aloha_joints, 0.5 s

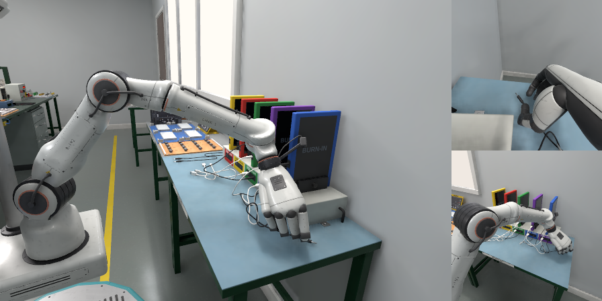R joints 23 30 82 -58 68 101, 666 -388 26, 35 -7 -93, -44 -89 -10, 11, tips 24 43 154, 25 90 157, 9 62 105, -14 57 94, -31 55 84. Torso joints 272. Base. Camera 187 -812 452, 47 83 -30, 88 -48 2
[0.408, 0.529, 1.433, -1.016, 1.178, 1.767, 0.08, 0.024, 0.043, 0.154, 0.025, 0.090, 0.157, 0.009, 0.062, 0.105, -0.014, 0.057, 0.094, -0.031, 0.055, 0.084, 0.272, 0.000, 0.000, 0.000]

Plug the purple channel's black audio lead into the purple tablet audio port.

[0.408, 0.555, 1.465, -1.024, 1.121, 1.832, 0.08, 0.024, 0.043, 0.154, 0.024, 0.090, 0.157, 0.009, 0.062, 0.105, -0.014, 0.057, 0.094, -0.030, 0.055, 0.084, 0.272, 0.000, 0.000, 0.000]
